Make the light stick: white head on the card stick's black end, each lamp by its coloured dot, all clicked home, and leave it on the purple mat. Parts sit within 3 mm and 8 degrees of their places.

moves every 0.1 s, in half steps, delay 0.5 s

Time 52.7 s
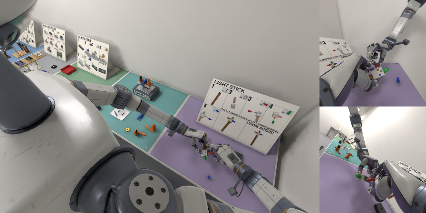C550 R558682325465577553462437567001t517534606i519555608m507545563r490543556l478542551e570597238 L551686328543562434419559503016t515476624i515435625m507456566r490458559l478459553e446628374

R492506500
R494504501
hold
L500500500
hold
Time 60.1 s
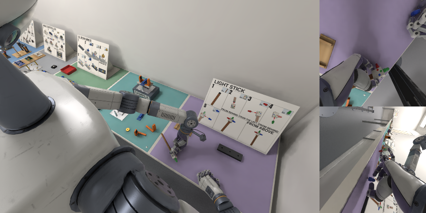C550 R555702303541553574412500548009t517530607i517564608m506544574r490540566l479539560e558604214 L511697331429546446460411477016t515476624i515435626m507455565r490458558l479459553e457626363

Rt500501500i500499499
Rt501501498i501497497m500500499r500500499
Rt501504497i501495496m500500497r500500497l500500498
Rt501506496i501493496
Ri501494497m500500497r500500497l501500497
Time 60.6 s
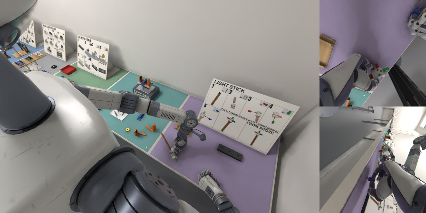C550 R555701303541553574412500548002t517533607i519556609m506543574r490540566l479539560e558604214 L511697331429546446460411477016t515476624i515435626m507455565r490458558l479459553e457626363

Rt500507497i501493497m500500497r500500497
Rm500500497r500500497l501501497
Rm500500497r500500497
hold
R500490502m500500497r500501497l500500498
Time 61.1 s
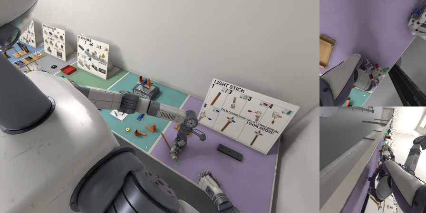C550 R555702302541553574412500548000t518534606i519555608m506544571r490540563l479539558e558604214 L511697331429546446460411477016t515476624i515435626m507455565r490458558l479459553e457626363

R498474501
R486460505501498496500m500500497l500500498
R468456513502496490500
R443458523504492484500m500501498r499501499l500501499
R422464533505490481500e490506489
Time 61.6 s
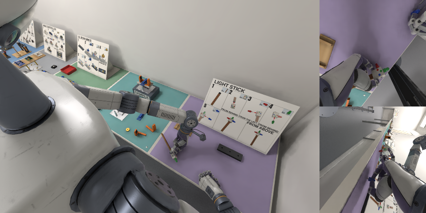C550 R555701303541553574412500548000t517534606i519555608m506544567r490540559l479540554e558604214 L511697331429546446460411477016t515476624i515435626m507455565r490458558l479459553e457626363

R411470538506488477500
R406474539506486477500r500501499l500501499
R407480537506482477500
R411484536506476477500
R415488535506472477500
